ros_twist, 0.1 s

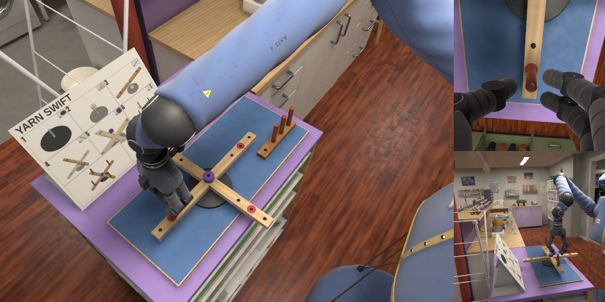R 739 273 168, 2 -1 -100, -100 10 -2, 28, tips 0 -26 177, 15 25 178, -15 25 178. Camera 408 523 908, 31 -50 -81, -85 -53 0

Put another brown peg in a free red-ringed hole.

twist: {linear: {x: -0.039, y: -0.164, z: 0.017}, angular: {x: 0.00, y: 0.00, z: 0.00}}
gripper: {position: 0.029}
thumb: {thumb_x: 0.000, thumb_y: 0.000, thumb_z: 0.000}
index: {index_x: 0.000, index_y: 0.000, index_z: 0.000}
middle: {middle_x: 0.000, middle_y: 0.000, middle_z: 0.000}
